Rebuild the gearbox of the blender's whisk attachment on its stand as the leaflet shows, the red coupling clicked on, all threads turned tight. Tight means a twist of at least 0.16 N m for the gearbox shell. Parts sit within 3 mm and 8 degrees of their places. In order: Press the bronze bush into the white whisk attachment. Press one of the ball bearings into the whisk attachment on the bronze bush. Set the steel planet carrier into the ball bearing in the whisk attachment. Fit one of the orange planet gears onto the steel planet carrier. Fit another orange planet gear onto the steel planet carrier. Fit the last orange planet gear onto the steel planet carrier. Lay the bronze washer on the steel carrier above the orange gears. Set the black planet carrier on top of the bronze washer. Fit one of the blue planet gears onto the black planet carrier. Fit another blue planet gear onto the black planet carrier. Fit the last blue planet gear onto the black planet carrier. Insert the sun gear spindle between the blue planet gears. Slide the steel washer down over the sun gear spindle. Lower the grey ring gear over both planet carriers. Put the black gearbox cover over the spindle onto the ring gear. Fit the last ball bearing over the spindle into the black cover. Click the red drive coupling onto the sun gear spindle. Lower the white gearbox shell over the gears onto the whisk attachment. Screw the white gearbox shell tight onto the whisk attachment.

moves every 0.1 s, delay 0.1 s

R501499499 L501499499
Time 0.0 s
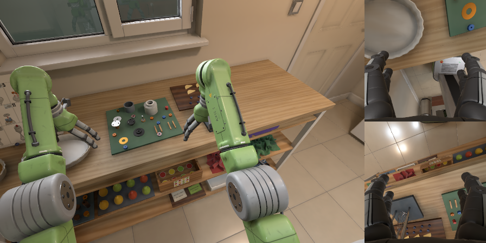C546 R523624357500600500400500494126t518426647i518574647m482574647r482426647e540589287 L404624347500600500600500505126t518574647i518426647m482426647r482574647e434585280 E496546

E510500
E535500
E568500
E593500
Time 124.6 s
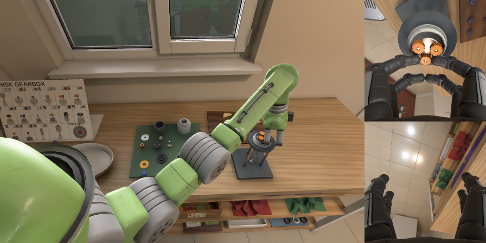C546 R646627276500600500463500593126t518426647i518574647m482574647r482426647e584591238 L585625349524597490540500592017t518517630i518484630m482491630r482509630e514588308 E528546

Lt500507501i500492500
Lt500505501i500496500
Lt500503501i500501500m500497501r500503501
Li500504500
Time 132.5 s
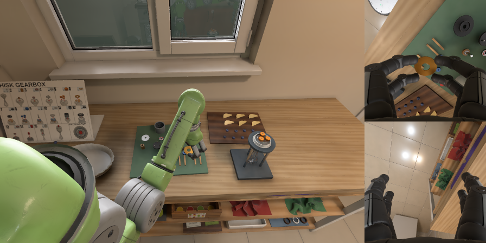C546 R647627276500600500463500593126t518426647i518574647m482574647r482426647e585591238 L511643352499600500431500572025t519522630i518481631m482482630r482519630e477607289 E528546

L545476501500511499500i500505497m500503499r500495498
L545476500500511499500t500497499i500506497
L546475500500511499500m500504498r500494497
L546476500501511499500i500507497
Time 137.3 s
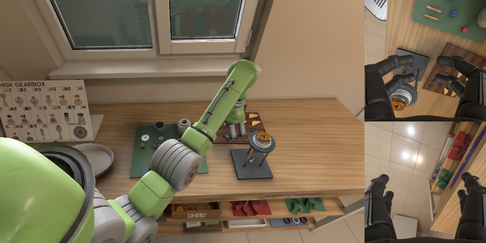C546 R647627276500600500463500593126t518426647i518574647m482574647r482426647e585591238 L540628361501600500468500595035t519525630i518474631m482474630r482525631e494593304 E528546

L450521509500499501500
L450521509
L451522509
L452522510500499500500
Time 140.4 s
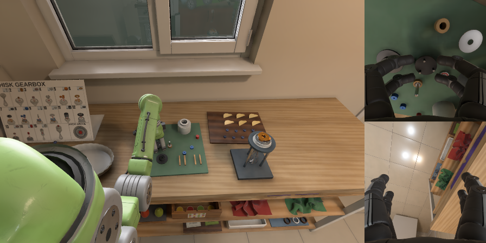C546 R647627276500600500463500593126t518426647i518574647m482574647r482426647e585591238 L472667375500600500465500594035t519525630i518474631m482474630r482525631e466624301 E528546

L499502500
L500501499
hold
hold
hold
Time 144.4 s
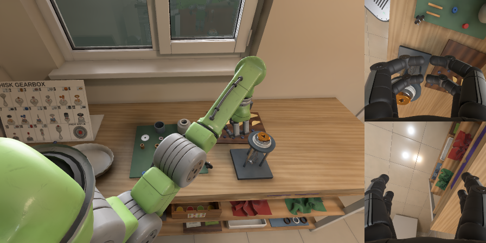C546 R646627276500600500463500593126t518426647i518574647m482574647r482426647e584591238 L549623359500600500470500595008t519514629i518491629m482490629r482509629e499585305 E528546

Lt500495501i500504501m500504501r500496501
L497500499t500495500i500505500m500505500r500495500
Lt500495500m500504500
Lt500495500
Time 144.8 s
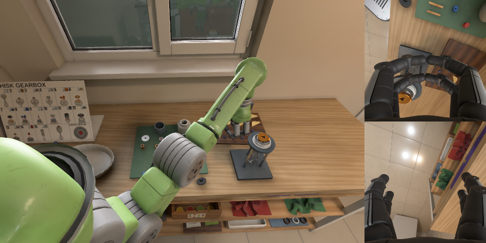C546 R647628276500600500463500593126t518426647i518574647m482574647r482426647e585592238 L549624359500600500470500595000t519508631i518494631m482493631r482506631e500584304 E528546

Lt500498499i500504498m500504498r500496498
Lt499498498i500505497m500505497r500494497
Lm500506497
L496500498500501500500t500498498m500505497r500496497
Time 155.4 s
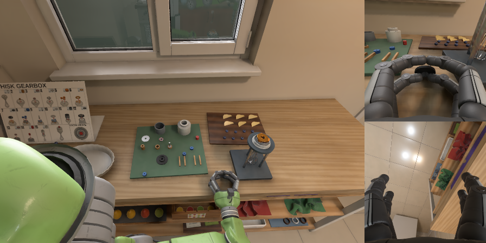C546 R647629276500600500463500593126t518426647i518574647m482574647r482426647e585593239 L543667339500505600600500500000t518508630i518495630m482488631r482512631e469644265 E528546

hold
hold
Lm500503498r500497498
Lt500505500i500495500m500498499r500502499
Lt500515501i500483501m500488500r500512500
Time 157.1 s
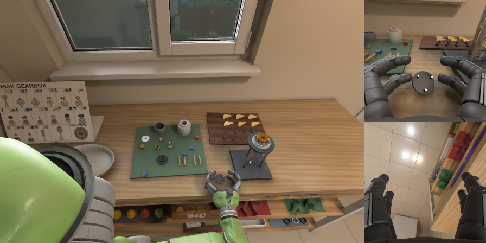C546 R647629276500600500463500593126t518426647i518574647m482574647r482426647e585593239 L542665339499507600600500501046t518531630i518469631m482469630r482531630e468643265 E528546

L498488501492494499500
L499491502487491499500
L499491501486489499500
L500492500486489498500
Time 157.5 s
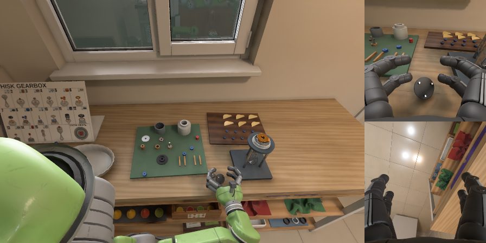C546 R647629277500600500463500593126t518426647i518574647m482574647r482426647e585593239 L542662340489520597599500511046t518531630i518469631m482469630r482531630e471642265 E528546

L501493499485489497500
L501495498485489496500
L501497496486489496500
L502499495486489496500
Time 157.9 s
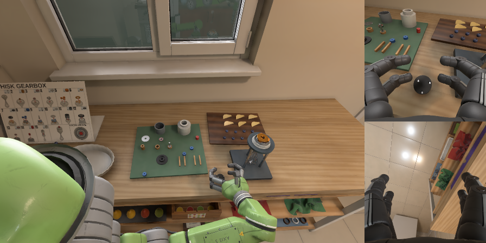C546 R647629276500600500463500593126t518426647i518574647m482574647r482426647e585593239 L542660339474544586596500529046t518531630i518469631m482469630r482531630e483639268 E528546

L502501495486489495500
L502503495487490494500
L502503495487490494500
L501503495487489494500
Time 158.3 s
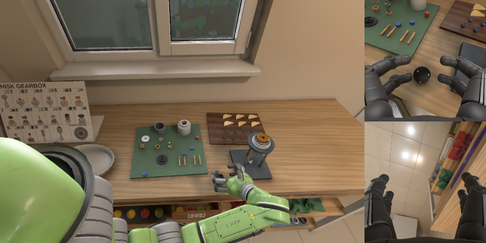C546 R647629276500600500463500593126t518426647i518574647m482574647r482426647e585593239 L543662336466562571590500544046t518531630i518469631m482469630r482531630e490635272 E528546

L501503495487489493500
L501504495487489492500
L502503495488490492500
L501503495490491493500
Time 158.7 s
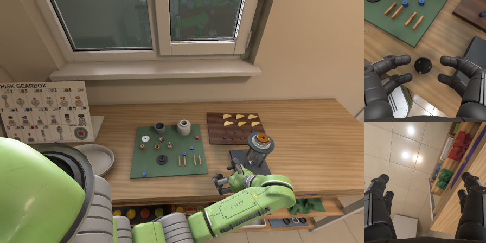C546 R647629276500600500463500593126t518426647i518574647m482574647r482426647e585593239 L544664333464578552582500558046t518531630i518469631m482469630r482531630e495630275 E528546

L500504496492493494500
L499504497494495495500
L499503498
hold
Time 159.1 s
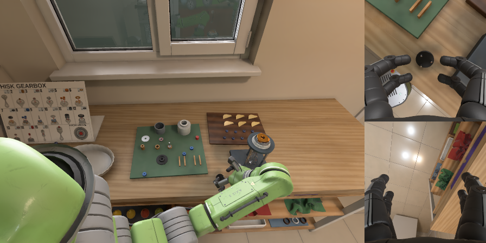C546 R647629276500600500463500593126t518426647i518574647m482574647r482426647e585593238 L544666332465584542577500564046t518531630i518469631m482469630r482531630e496628277 E528546

hold
L499499500
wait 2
L496503501501503501500t500496500i500504500m500504500r500495500
L494507502501507501500t500495500i500505499m500505499r500495499
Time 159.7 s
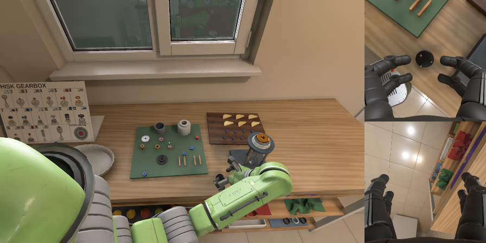C546 R647629276500600500463500593126t518426647i518574647m482574647r482426647e585593238 L544667332466584543578500563044t518530630i518470631m482470630r482530630e495629277 E528546

L494509503501507501500t500497500i500502500m500502500r500499500
L494509504502506501500t500498499i500504499m500503499r500496499
L495508504t500493497i500511496m500511496r500489496
L496507504t501500500i500503500m500503500r500497500
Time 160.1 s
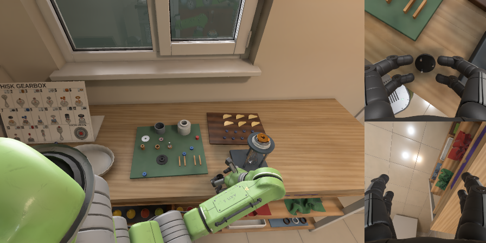C546 R647629276500600500463500593126t518426647i518574647m482574647r482426647e585593239 L542670334468582547583500556036t518526630i518474630m482474630r482526630e492632276 E528546

L497505503t500502502i500497502m500498502r500503502
L497504502
Lt500501501
Li500499500m500498500
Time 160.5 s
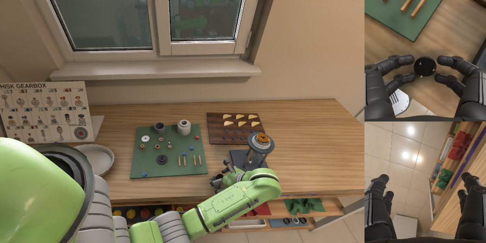C546 R647629276500600500463500593126t518426647i518574647m482574647r482426647e585593239 L541672335468582547583500556036t518526631i518474631m482475630r482525630e491633276 E528546

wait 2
Lt500494500i500505500m500505501r500495501
Lm500505500r500495500
Li500505500m500505500r500495500
Lt500498500i500505500m500505500r500495500
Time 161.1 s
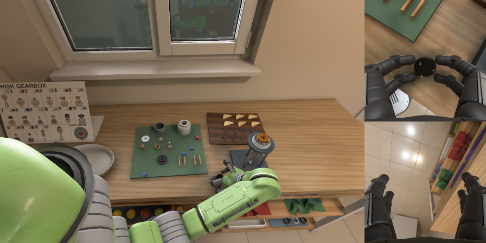C546 R647629276500600500463500593126t518426647i518574647m482574647r482426647e585593239 L541672335468582547583500556029t519522631i518477631m482477631r482523631e491633276 E528546

Li500505500m500505500r500495500
Lt500498500i500505500m500505500r500495500
Lt500497500i500500499m500500499r500499500
Lt500500499i500503498m500503499r500497499
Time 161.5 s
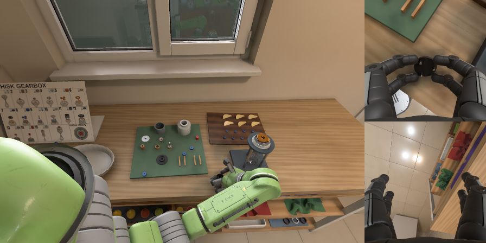C546 R647629276500600500463500593126t518426647i518574647m482574647r482426647e585593239 L541672335468582547583500556023t519520631i518481632m482481631r482519631e491633276 E528546

Lt500498498i500507497m500506497r500493497
Lt500498497i500508496m500507497
Lt500497498m500508497r500492497
Lt500496498i500509496m500508496r500491496
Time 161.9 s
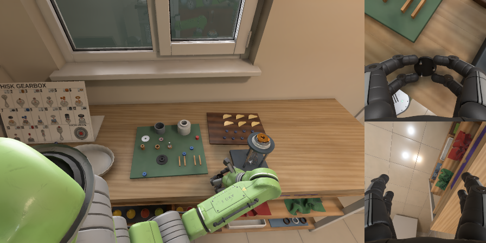C546 R647629276500600500463500593126t518426647i518574647m482574647r482426647e585593239 L541672335468582547583500556023t519520631i518481631m482481631r482519631e491633276 E528546

hold
hold
L499493500m500509496
L499485500i500510496r500490495
L500472500498497498500
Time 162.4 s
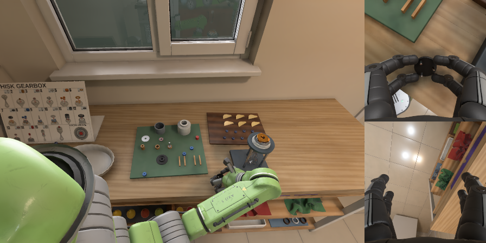C546 R647629276500600500463500593126t518426647i518574647m482574647r482426647e585593239 L541670335468582547583500556023t519520630i518481631m482481631r482520631e491633276 E528546

L501462501496493497500
L506455503494487495500
L510451506492482493500
L515449509491479491500
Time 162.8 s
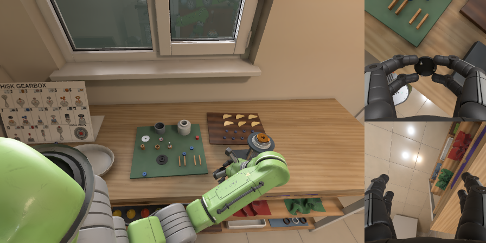C546 R647629276500600500463500593126t518426647i518574647m482574647r482426647e585593239 L543656336468586539577500564023t519520631i518481631m482481631r482520631e496624280 E528546

L519450511491478489500
L524452513492478488500
L527456515493479488500
L529459516494479488500
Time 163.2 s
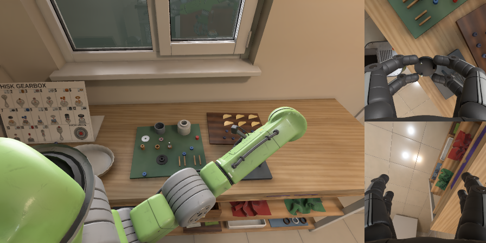C546 R647629276500600500463500593126t518426647i518574647m482574647r482426647e585593238 L554633341474595515548500588023t519520631i518481631m482481631r482520631e508589293 E528546

L531461517495479487500
L533464518496479487500e520472526
L534469519498480487500
L530488517499484489500
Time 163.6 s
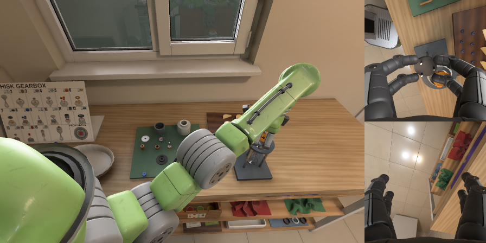C546 R646629276500600500463500593126t518426647i518574647m482574647r482426647e584593238 L569616348489599501518501598023t519520631i518481631m482481631r482520631e516573304 E528546

L524507513500488491500
L513518507500494494500
L503518502
L498512499501500499500
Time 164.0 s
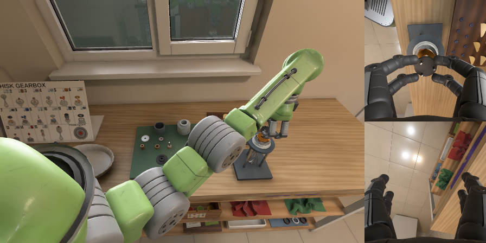C546 R646628276500600500463500593126t518426647i518574647m482574647r482426647e584593238 L578617353499600499503501600023t519520631i518481631m482481631r482520631e519575307 E528546

hold
hold
hold
hold
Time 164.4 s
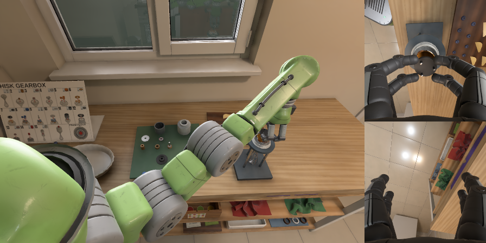C546 R646628276500600500463500593126t518426647i518574647m482574647r482426647e585593238 L578620353500600500503500600023t519520631i518481631m482481631r482520631e519578307 E528546

hold
L498500499
hold
hold
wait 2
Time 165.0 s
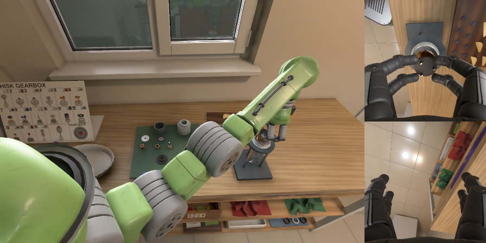C546 R646628276500600500463500593126t518426647i518574647m482574647r482426647e584593238 L578620353500600500503500600023t519520631i518481631m482481631r482520631e519578307 E528546

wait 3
L498500499
L498502499
L498503499
L498502499
L498503499
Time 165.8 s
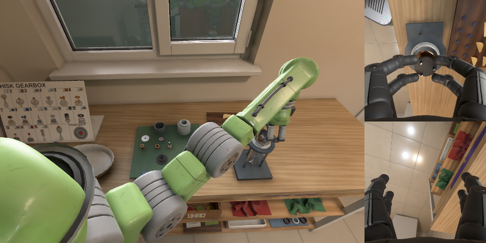C546 R646628276500600500463500593126t518426647i518574647m482574647r482426647e584593238 L578621353500600500503500600023t519520631i518481631m482481631r482520631e519579307 E528546

L498504499
L498505499
L498506500
L498504500
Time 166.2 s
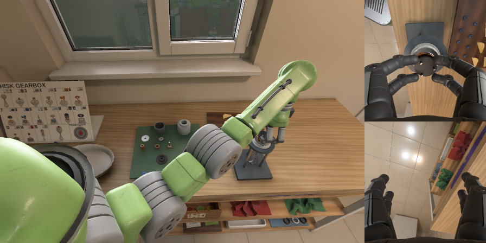C546 R646628276500600500463500593126t518426647i518574647m482574647r482426647e584593238 L578623353500600500503500600023t519520631i518481631m482481631r482520631e518580307 E528546

L498501499
L498500499
Li500509496r500489494
hold
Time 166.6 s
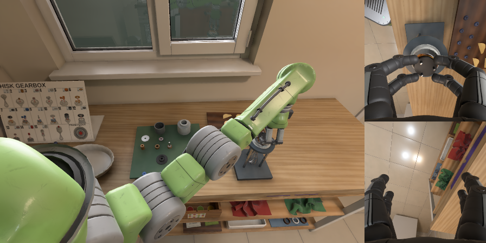C546 R646628276500600500463500593126t518426647i518574647m482574647r482426647e585593238 L578625353500600500503500600023t519520631i518481631m482481631r482520631e518581307 E528546

hold
Lt500498499i500505498m500505498r500494497
Lt500501500i500501500m500501500r500499500
Li500499500m500499500r500501500
Lt500502500i500498500m500498500r500502500
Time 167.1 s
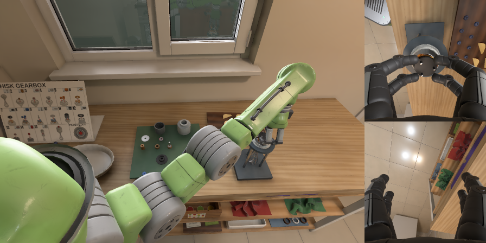C546 R646628276500600500463500593126t518426647i518574647m482574647r482426647e585593238 L578625353500600500503500600023t519520631i518481631m482481631r482520631e518581307 E528546

Lt500503500i500497500m500497500r500503500
Lt500504500i500495500m500495500r500504500
hold
hold
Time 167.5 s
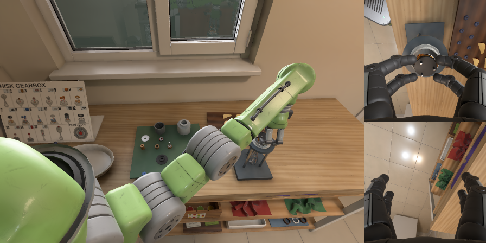C546 R646628276500600500463500593126t518426647i518574647m482574647r482426647e584593238 L578625353500600500503500600032t519524631i518477631m482477631r482524631e518581307 E528546

Lr500501499
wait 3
L493492499500499500500
L486485500500496499500
L472487502500491498500
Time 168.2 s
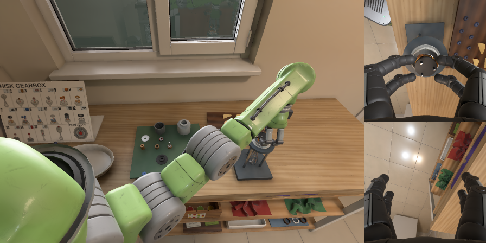C546 R646628276500600500463500593126t518426647i518574647m482574647r482426647e584593238 L576622353500600500502500600033t519525631i518476631m482476631r482525630e516580306 E528546

L460493503500487497500
L454501505500485497500
L454509506500484497500
L459516507500484496500
